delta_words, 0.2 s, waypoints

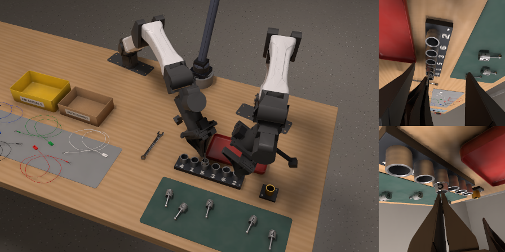R 61 951 814, 43 74 -51, 76 0 65, 4. L 179 910 736, -44 88 19, -40 0 -92, 75. Camera 1017, 2 71 70, 100 -2 0

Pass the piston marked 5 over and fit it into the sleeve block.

R down 1 close 3
